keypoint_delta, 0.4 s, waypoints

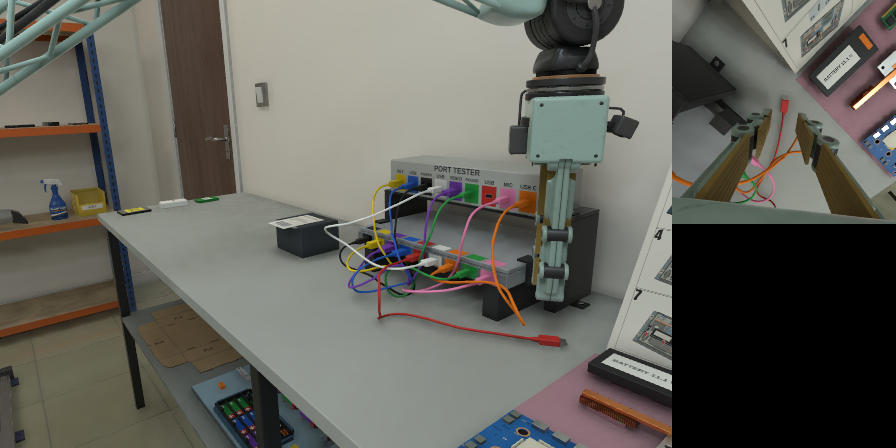R 285 239 603, 0 100 0, -29 0 -96, 42. Camera 343, -1 25 97, 100 4 0

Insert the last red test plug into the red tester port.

R500580501495499482506499517
